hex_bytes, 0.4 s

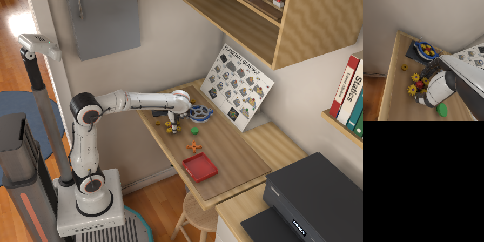R -23 1217 1332, 0 100 0, 1 0 100, 54, tips 22 29 177, 33 101 178, 9 107 178, -14 61 80, -32 59 72. Base. Camera 1245, 1 67 75, 100 -1 0

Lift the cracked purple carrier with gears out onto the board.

800800800800800800BDD7FD80F7FD8017E47FA7FA7E47F8800800800800800800800800800
